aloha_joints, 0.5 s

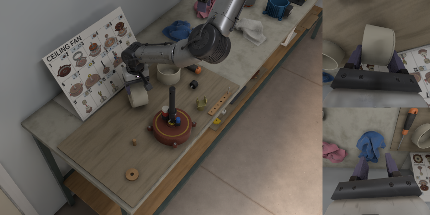R joints -39 11 -48 133 -22 -98 84, 60 -56 247, 0 0 -100, 67 74 0, 45. L joints 39 32 -82 78 49 -62 -34, 441 200 110, 1 0 -100, 100 5 1, 64. Torso joints 671. Base. Camera 615 1105 1105, -19 -60 -78, -96 30 0
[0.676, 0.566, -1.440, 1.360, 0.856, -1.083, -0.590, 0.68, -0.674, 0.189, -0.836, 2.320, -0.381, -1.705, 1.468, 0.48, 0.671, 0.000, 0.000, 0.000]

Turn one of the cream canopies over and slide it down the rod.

[0.570, 0.872, -1.413, 1.898, 0.271, -1.096, -0.191, 0.57, -0.674, 0.189, -0.836, 2.320, -0.381, -1.705, 1.468, 0.48, 0.671, 0.000, 0.000, 0.000]
